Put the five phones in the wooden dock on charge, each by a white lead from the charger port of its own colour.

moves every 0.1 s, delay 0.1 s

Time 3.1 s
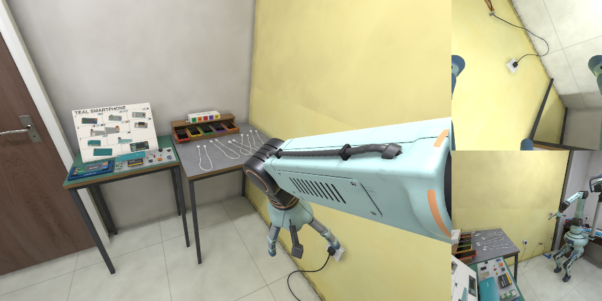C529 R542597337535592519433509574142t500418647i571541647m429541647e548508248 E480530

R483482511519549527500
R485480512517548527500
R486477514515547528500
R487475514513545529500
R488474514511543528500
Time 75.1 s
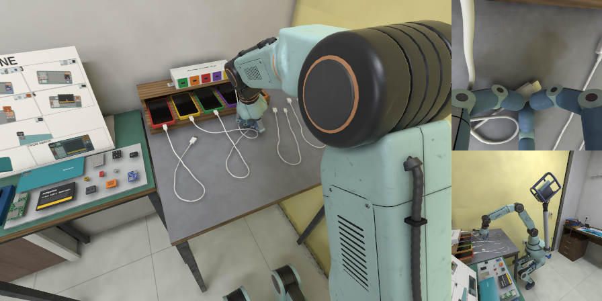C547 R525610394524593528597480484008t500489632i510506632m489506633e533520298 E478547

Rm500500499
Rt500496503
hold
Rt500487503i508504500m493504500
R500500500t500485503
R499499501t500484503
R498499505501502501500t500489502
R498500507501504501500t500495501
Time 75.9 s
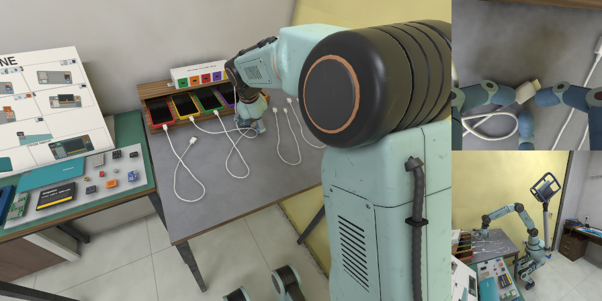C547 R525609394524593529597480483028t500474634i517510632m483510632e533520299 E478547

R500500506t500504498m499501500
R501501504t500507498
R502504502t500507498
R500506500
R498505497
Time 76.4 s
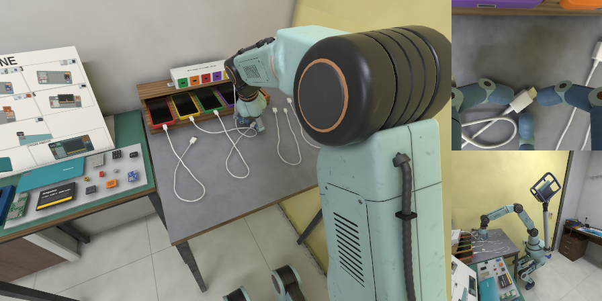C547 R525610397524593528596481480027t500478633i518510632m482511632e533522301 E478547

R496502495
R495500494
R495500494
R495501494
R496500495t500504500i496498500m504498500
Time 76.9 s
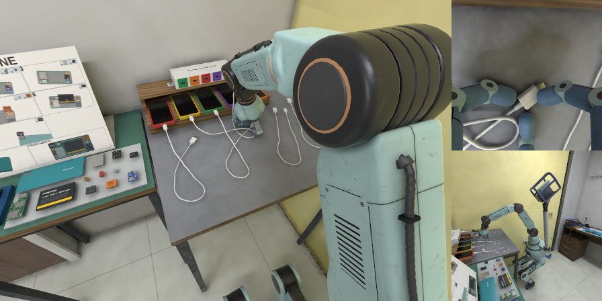C547 R523611394524593529596481480026t500479632i518510632m482511632e533521299 E478547

R498501498
R500501500
R501501501t500505497i492495495m508495495
Rt500514491i482489485m518489485
Rt500518487i477487478m524486478
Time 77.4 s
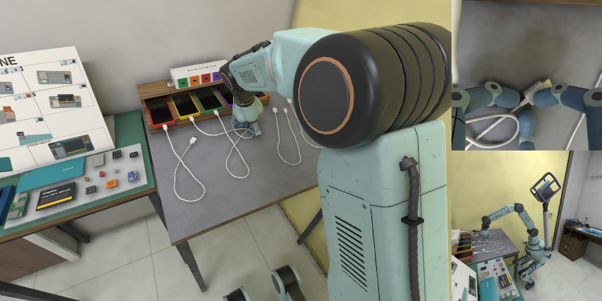C547 R522612393524593528596481480012t500485631i512507630m488507630e532521299 E478547

Rt500512493i485492489m515491489
Rt500505499i491496496m509496495
Rt500502501i495498499m505498499
R500500501t500501501i496499499m503499499
R500499501501499501500t500498502i500501501m499501501
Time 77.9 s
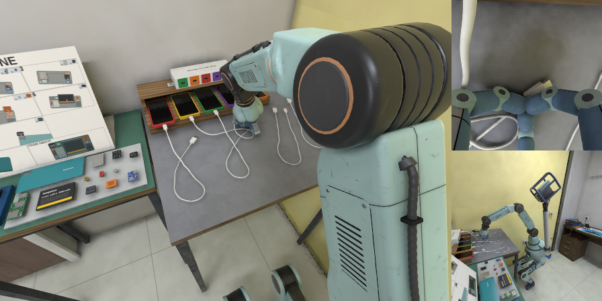C547 R522611393524593528596481480000t500491629i506503628m494503628e532521299 E478547

R500499502t500493503i506504503m494504503
R500499501500499500500t500491503i509506504m491506503
Rm492505503
Rt500495502m493504503
Rt500498501i503502501m497502501
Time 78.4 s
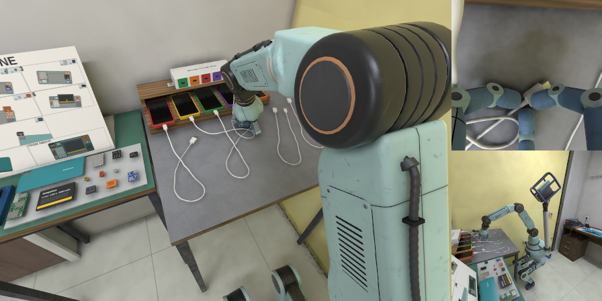C547 R522611394523593529597482482017t500483632i514508632m486508632e533520298 E478547

hold
hold
R501503500t500506500i496498500m504498500
R501505500
R500505500t500505500
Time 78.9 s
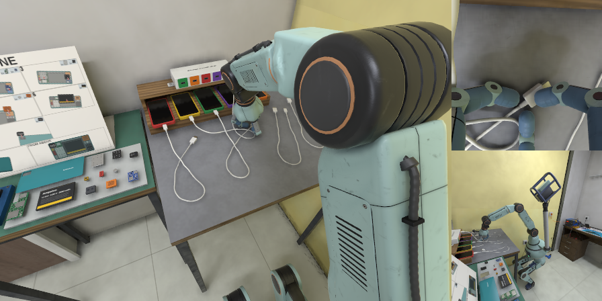C547 R522611394523593530597482482015t500486633i514508632m486508632e533520299 E478547

R500506500t500504500i496498500m504497500
R500507500t500504500m504497500
R500508500t500499500i497498501
Rm499499500
Ri498498502
Rm499500500
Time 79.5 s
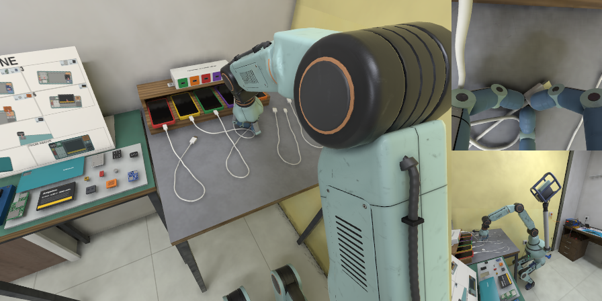C547 R522612394523593530597482482009t500487632i510506630m489507632e533520299 E478547

Rt500501499i500500501m502498499
Rt500503499i498499500m505497498
hold
Rt500505497i495497498m507495495
Rt500507495i492495496m511493492
R500507501t500508495i492495496m511492491
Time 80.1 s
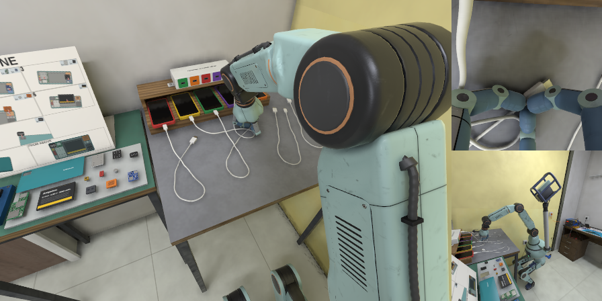C547 R522612394523593529597481482001t500491630i507504627m493505630e533521299 E478547

Ri493496497
R500504501m510493492
R500500501t500507496
R500496501
R500492501t500508495i493496496m511492491
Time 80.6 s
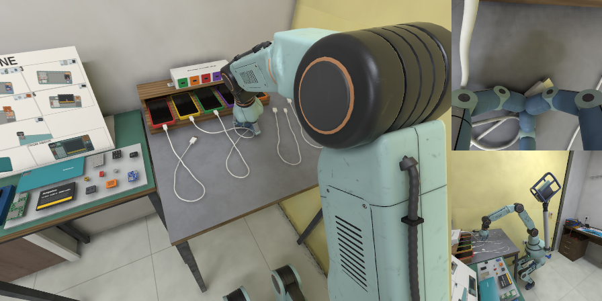C547 R522611394523593529597481482001t500491631i506503628m493505631e533520298 E478547

R500487500t500507496i494497497m510493493
R500483500t500505497i496498498m508494494
R500485500t500506497i495498498
Rt500506496
hold
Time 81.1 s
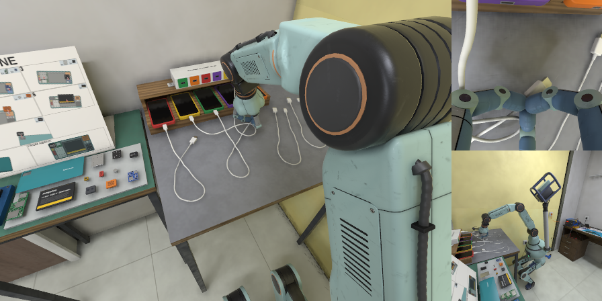C547 R522605394523593529597482482000t500491632i506503629m493505632e533519296 E478547

hold
R509496500
R518492498
R524489495
R525487491501498500500
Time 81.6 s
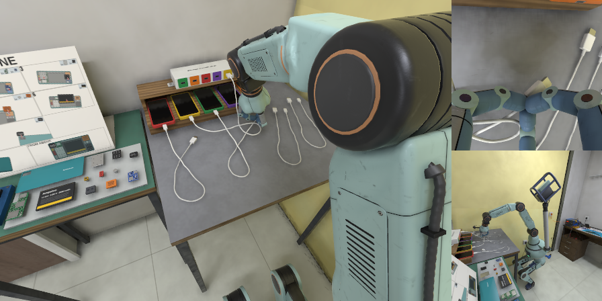C547 R529602393523593529597482482000t500491632i506503629m493505632e536517294 E478547

R522484483501496499500
R518483476502495498500
R514483471502494498500
R512484469502494498500
R510486472502494498500
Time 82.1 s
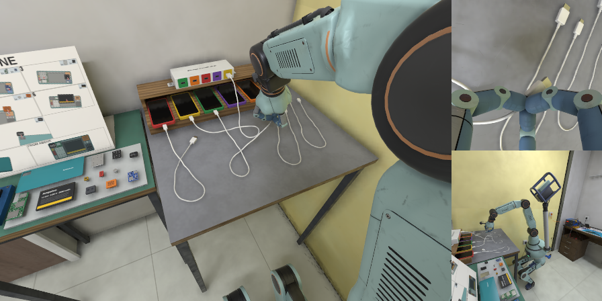C547 R538593380522591536597480491000t500491632i506503629m493505632e541508276 E478547

R507489478501495498500i495497497m509494493
R504494488
R501498496
R500500500500500500500t500507496
hold
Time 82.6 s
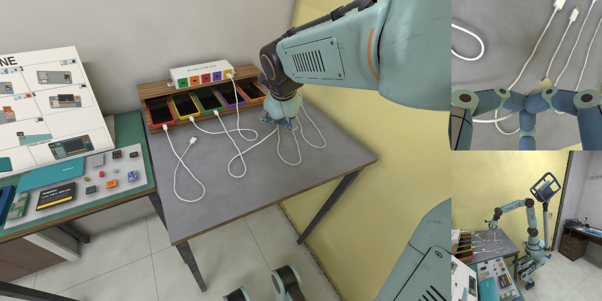C547 R540590374522590538597478495000t500491632i506503629m493505632e542506268 E478547

hold
R490492503499497500500
R479484507499493500500
R466479512499487501500
R455478516499483501500
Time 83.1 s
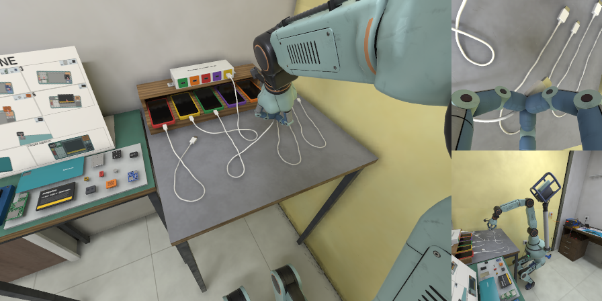C547 R531584377517590539597479506000t500492632i506503630m493506632e542506270 E478547

R449482518499481501500t500507495i493496496m510493492
R444486520500479501500t500508494i492496495m511492491
R443490520501479501500t500509493i491495493m512491489
R443493520502478501500t500510493i490495493m513491489
R443494520502478501500
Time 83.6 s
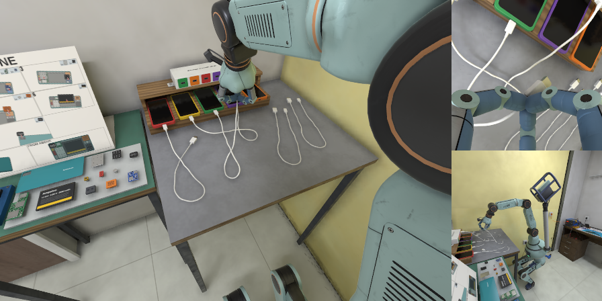C547 R501576387501590543588479542000t500492632i506503630m493505633e536510281 E478547

R443495520503479501500
R443496520504479500500
R445497520505480500500i490494492m514491488
R458504520504485501500
R470511520503490501500
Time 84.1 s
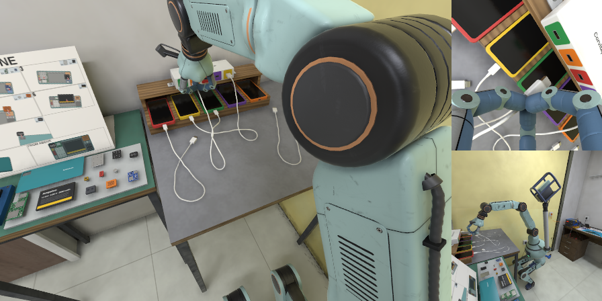C547 R472575398486588546568475569000t500492633i506503630m493505633e526520294 E478547

R483516518
R491516514t500509494i492495494m512492490
R497509508t500508495i493496495m511492492
Rm510493492
hold
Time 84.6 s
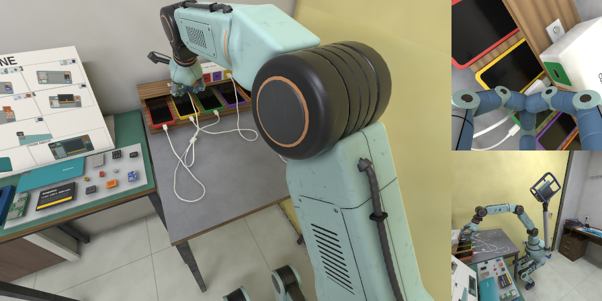C547 R466581403483587546565474571000t500492633i506503631m493505633e522525300 E478547

hold
R500501501
R499500502500501500500
R498500504500503500500
R497500504499503499500
R498500504499503499500
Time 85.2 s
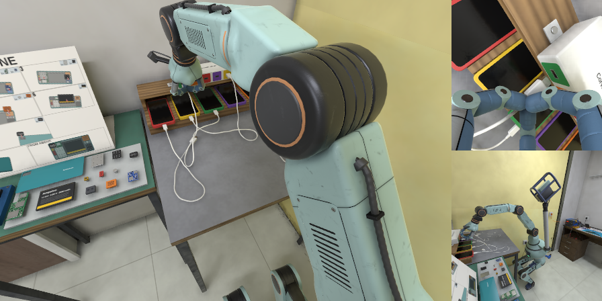C547 R466581405485587547567474570000t500492633i506503631m493505633e521527302 E478547

R498500505
R498500505500501500500
R498500504500501500500
R498499504
R498500505
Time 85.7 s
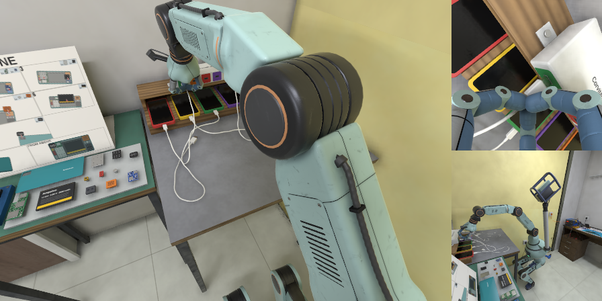C547 R465581407487588546569475568000t500492633i506503631m493505633e519529304 E478547

R498501506t500509493i492495493m512492490
Rt500510493i490495493m513491489
R500501500t500511492i489494492m514491488
hold
Ri489494491
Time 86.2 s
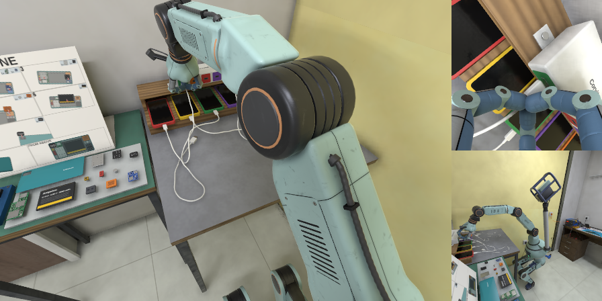C547 R464581407487588546569475568000t500492633i506503631m493505633e519530304 E478547

R500500501
hold
hold
R499501504503500501500
R498501507506500503500
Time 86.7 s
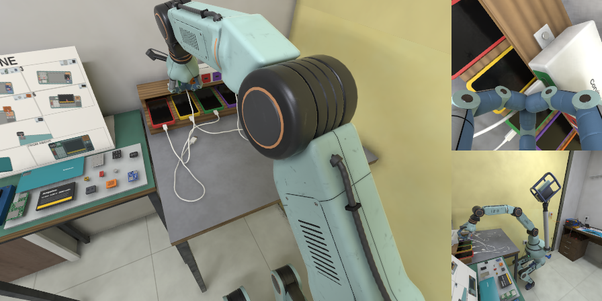C547 R464581408486587548569474567000t500492633i506503631m493505633e519529304 E478547

R497501509508500503500
R496501511508500503500
R496501511
R494500513
R494500513501500501500
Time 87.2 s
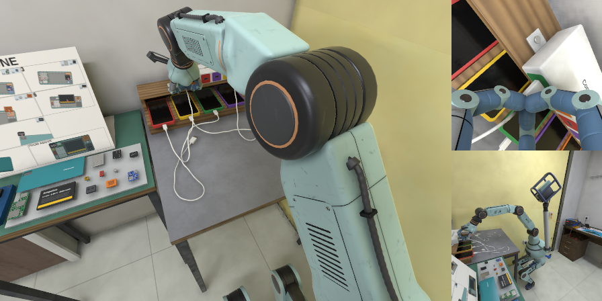C546 R464581410483582555570470565000t500491632i506502630m493504633e520527303 E478547

R494500512
R497500505
R500501498
R500501497
hold
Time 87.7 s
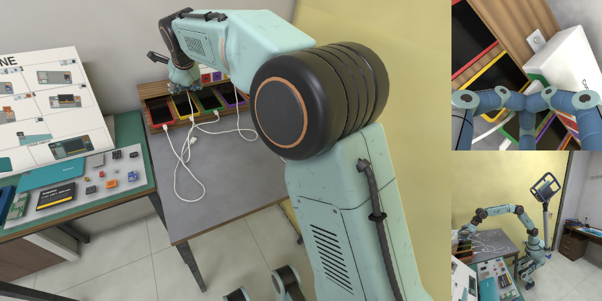C547 R464581408482581556570470565000t500492633i506503631m493505633e522525299 E478547

Rt500508494i493496494m511493491
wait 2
Rt500504496i496498497m506495494
Rt500497498i503502499m498499497
Rt500492500i508505502m493502499
Rt500491500i508505502m492503500
Rt500494501m492503501
Rm497502501
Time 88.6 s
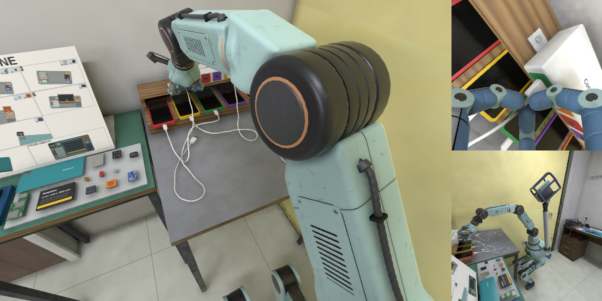C547 R464581408482581556570471565014t500484632i513507632m487507632e522525300 E478547

hold
hold
hold
R502491496
R501482490499501500500
R494483476497506501500
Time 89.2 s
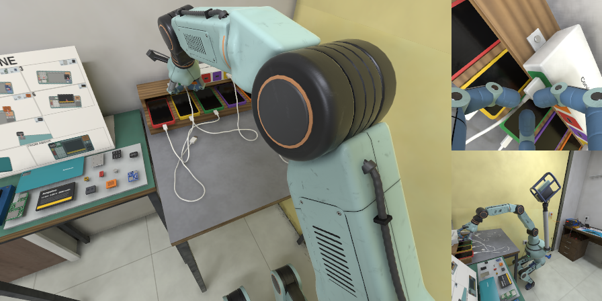C547 R465577406483581556571471564017t500483633i514508633m486509633e523523298 E478547

R486491463494511501500
R481497456493514501500
R480502454492516500500
R481507453492519500500
R486515456492521500500
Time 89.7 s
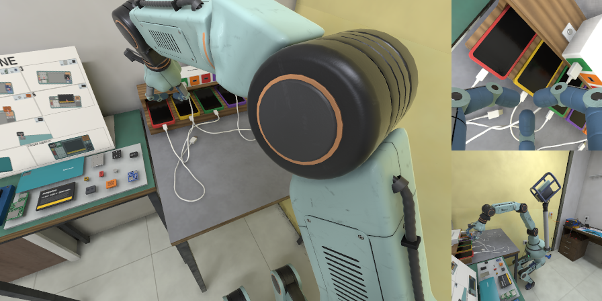C547 R456576383496588548586479546017t500483633i514508633m486509633e519519290 E478547

R493525462492523500500
R500532470492524499500
R504534479494520499500
R504535485496514499500
R503531493498508499500
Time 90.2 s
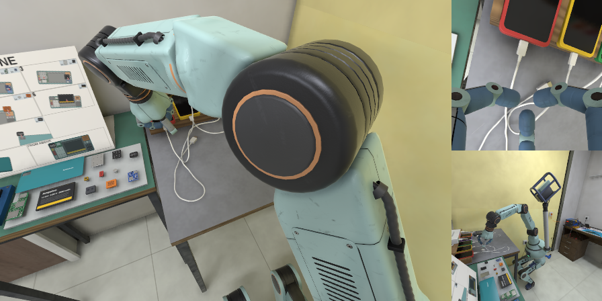C547 R456593367513592536598482512017t500483633i514508633m486509633e514522290 E478547

R502524499
R502514500499500500500
R501505500
hold
hold
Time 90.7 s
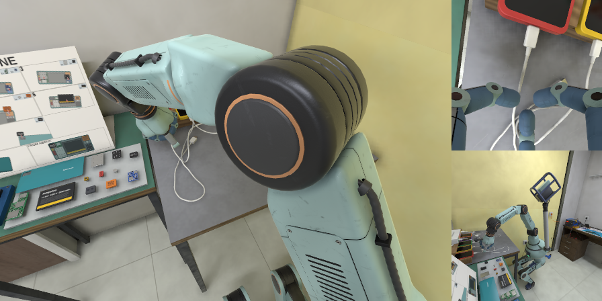C547 R456600367514593535598481510017t500483633i514508633m486509633e513523291 E478547

R504505502
R509510504
R512512505
R512511505
R512509505
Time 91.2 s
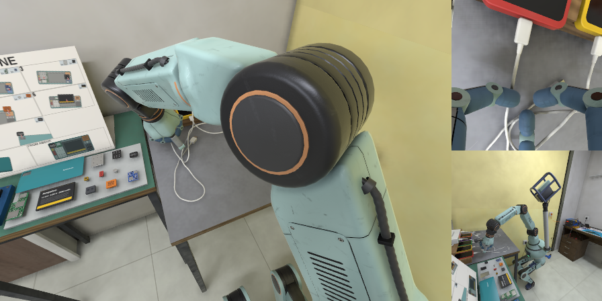C547 R461605369514593535598481510017t500483633i514508633m486509633e515522291 E478547

R512507505
R511506505
R511505505
R511504505
R511503505
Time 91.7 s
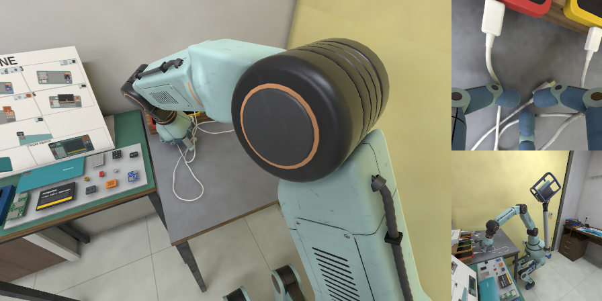C547 R467608371514593535598481511017t500483633i514508633m486509633e517521292 E478547

R508505504
R505507502
R503505501
hold
hold
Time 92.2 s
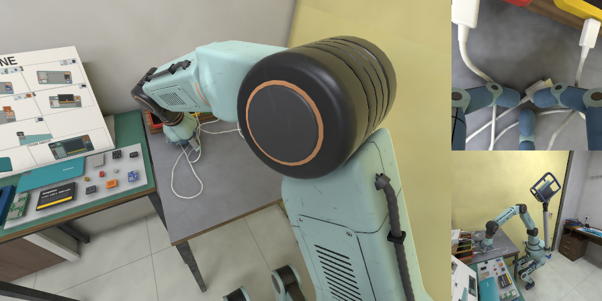C547 R470610373514593535598481510017t500483633i514508633m486509633e518521292 E478547

hold
R500501503500503500500t500503499i498499499m502498499
R501501505500505500500t500506497i493496495m507496495
R501502503500504499500t500503499i497498498m504498498
R500502501t500506497i493496495m508496495
Rt500498502i503501503m497501503
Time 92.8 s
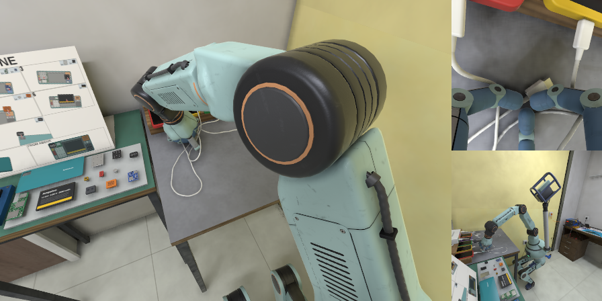C547 R470611374516593534598481505008t500487631i510506630m490506630e517523294 E478547

R500501500t500497502i503502503
Rt500495503
Rt500497502
Rm499501500
R501501502t500506500i496498500m504498500
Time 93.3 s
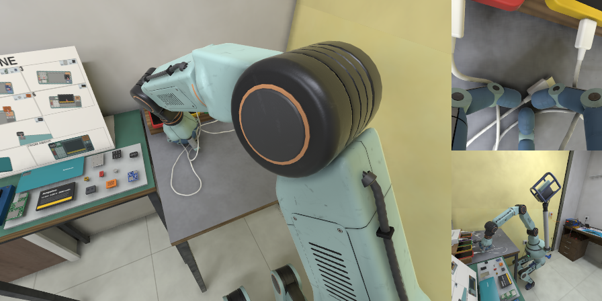C547 R470611374516593534598481505014t500484634i512507632m488507632e517523294 E478547

R501503505
R501505506t500506499i496497500
R501506503t500506499i497497501m504498500
R500507501500500500500t500506499i498497502m501500500
R500508501
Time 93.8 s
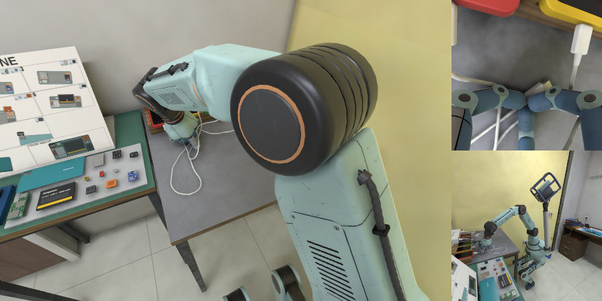C547 R470611376516593534598481505004t500490634i508506631m491505633e517523295 E478547

Rt500506499i497497501m500500499
Rt500507498
hold
Rt500501499i498498502
hold
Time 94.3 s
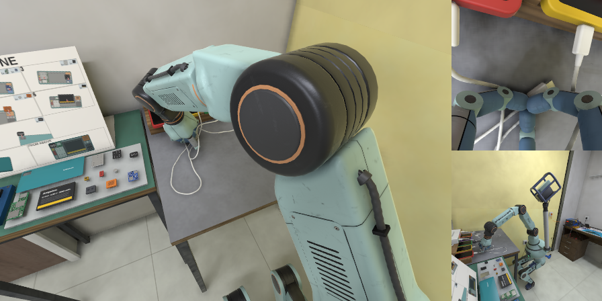C547 R470611376516593534598481505001t500494634i506505631m491506633e517523295 E478547

Rm500499500
Rt500494498i506502502m498500500
R501503501t500491498i509504502m496502500
R501499501t500491498i511505503m495502500
R500497501t500492500i509504503m495503501
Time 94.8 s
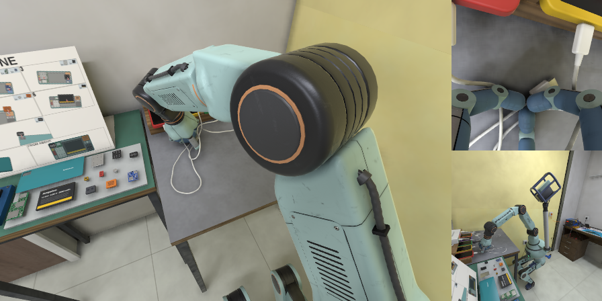C547 R470611375516593534598481505011t500486631i512507632m489506632e517523294 E478547

Ri506503502m496502501
R501500502i504501501m499501501
R502500504t500500501i502500501m501500501
R501501503
Rt500502501i500499500m501499500
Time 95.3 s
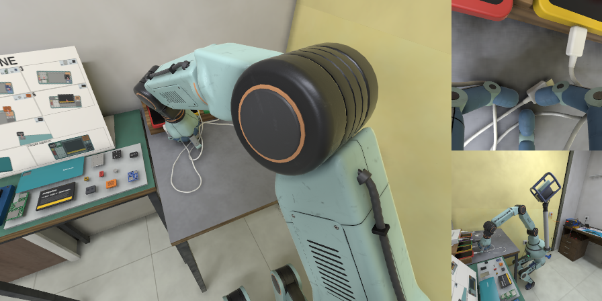C547 R471611376516593534598481505019t500482632i516509634m487508633e517524295 E478547

Ri499499500m501499500
R500501501t500503501i498499500
Rt500502500i498499500
Rt500502500
Ri499499500
R500502500t500505500i495497500m505497500
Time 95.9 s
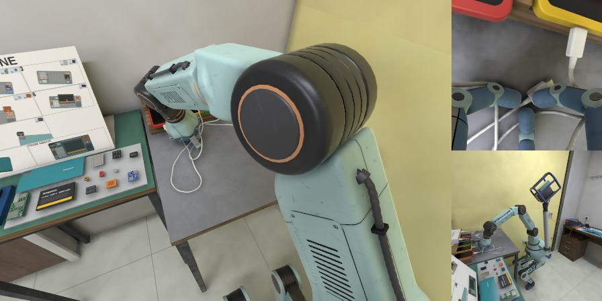C547 R471611377516593534598481505014t500485633i513508633m488507633e517524295 E478547

R500503500
R500504500t500505500i495497500
R500506500t500505500i495497500m505497500
R500507500t500505499m501500499
R500508500t500505499i497498501
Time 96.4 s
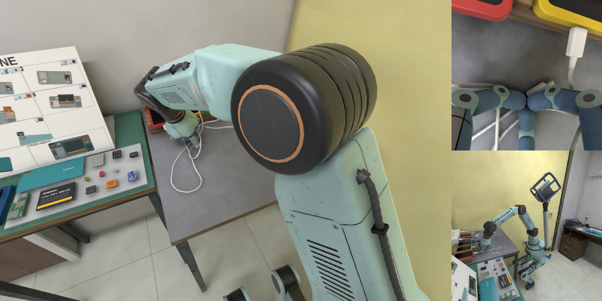C547 R471611377516593534598481505001t500491633i507504631m492505634e517524295 E478547

Rt500506499i497498501
R501507501t500500499
Ri498498502
Rm500499500
Ri498498502
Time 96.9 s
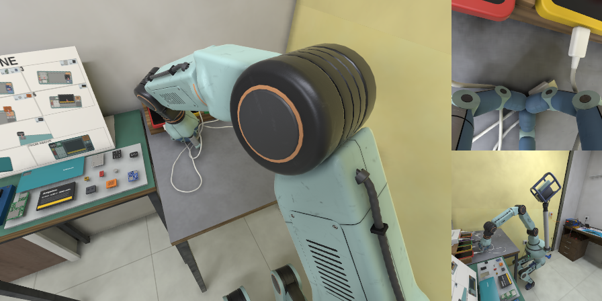C547 R471611377516592534598481505000t500491633i505503631m492505632e517524295 E478547

Ri498498502
Rt500502499i499499500m502498499
Rt500505497i496497497m506496496
Rt500509494i491495493m511494492
R501504501t500510493i489494491m512493490
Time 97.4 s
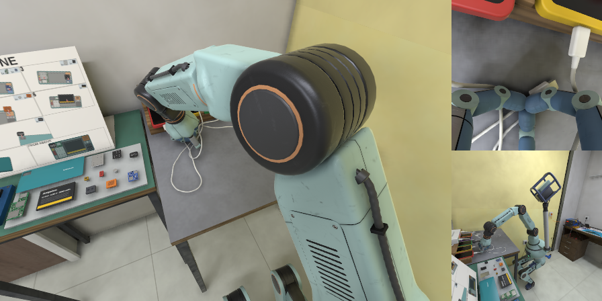C547 R471612377516593534598481505000t500492632i505503630m493505632e517524295 E478547

R501500501m512493490
R501495501i489493491
R500491501
R500486500
R500483500t500506496i492495494m509495493
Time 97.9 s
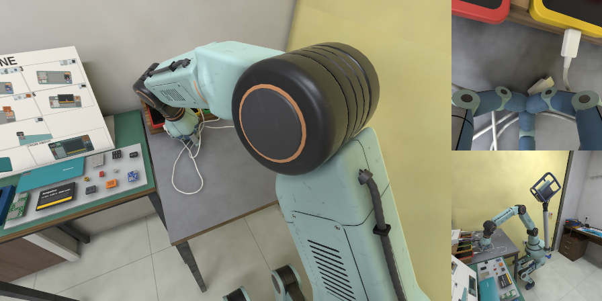C547 R471608377516593534598481505000t500493632i505503631m493505632e517523294 E478547

R500488500t500504498i495497497m505497496
Rm506496496
Rm505497496
hold
hold
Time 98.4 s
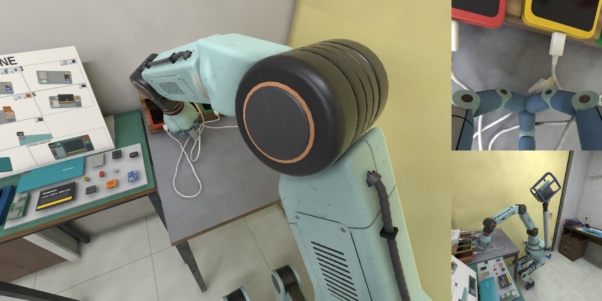C547 R471605377516593534598481505000t500493632i505503631m493505632e518522294 E478547

R500506499500501500500
R500512499500502500500
R500514500500502500500
R500513500
R500508500
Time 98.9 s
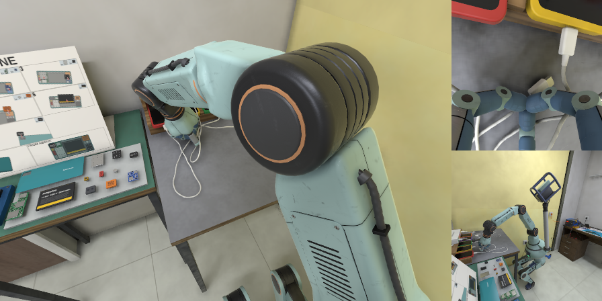C547 R471610376517593533598481503000t500493632i505503631m493505632e517524295 E478547

hold
hold
hold
Rt500501498i498498498m503498497
Rt500496500i504502500m497501499
Rt500492500i508504501m493503500
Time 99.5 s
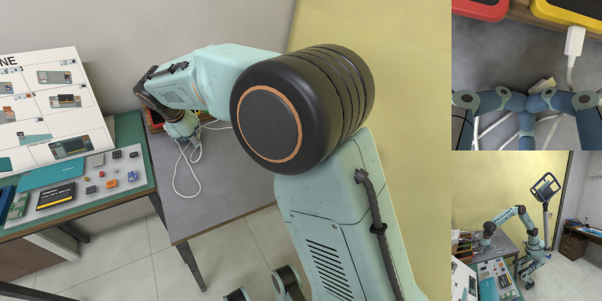C547 R471611376517593534598481503000t500491632i506503631m493504631e517524295 E478547

Rt500492501i508505502m493504502
Rm493504502
Ri505503501m494503501
Rm495502501
hold
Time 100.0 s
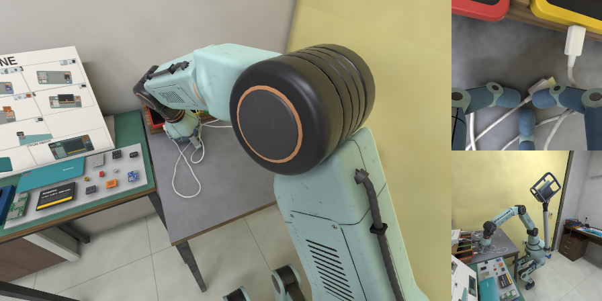C547 R471611376517593534598481503017t500484633i514508632m485509632e517524295 E478547

Ri503501501
Ri502501501
Rm499500501
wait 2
R501500502500501501500m500499501
R501501505500502501500
R502501505
R502502503i501500500m500499500
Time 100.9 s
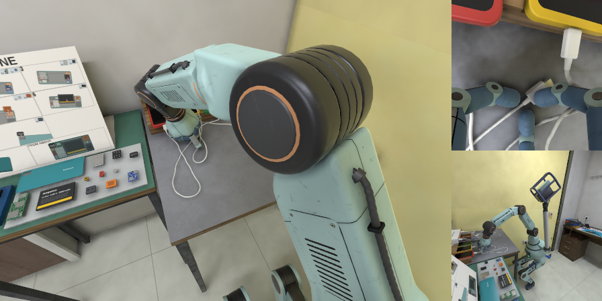C547 R471611378517593533598482501018t500483633i515509633m485509633e517524296 E478547

hold
R500501501i500500501
R500501501i500501501
Rm501500500
hold
